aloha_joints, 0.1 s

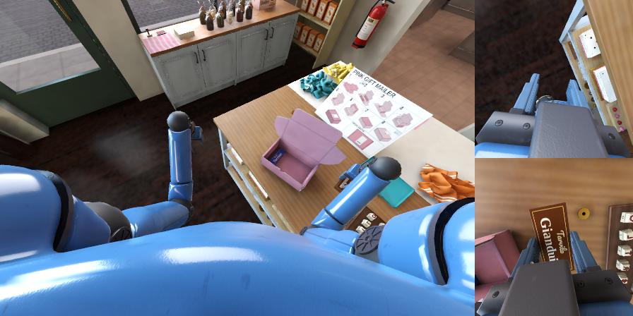R joints 41 4 122 0 -112 2, 377 -470 123, 18 -15 -97, -68 -73 -1, 54. L joints 3 11 117 0 -108 -1, 536 238 152, 34 1 -94, 3 -100 -1, 49. Torso joints 640. Base. Camera 96 5 787, 48 3 -88, 7 -100 0
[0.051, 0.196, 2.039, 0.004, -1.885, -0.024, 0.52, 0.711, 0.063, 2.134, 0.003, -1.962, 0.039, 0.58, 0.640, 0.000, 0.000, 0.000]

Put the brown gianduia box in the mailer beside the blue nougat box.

[0.052, 0.196, 2.039, 0.005, -1.884, -0.025, 0.52, 0.552, -0.034, 2.250, -0.021, -1.977, 0.143, 0.47, 0.640, 0.000, 0.000, 0.000]
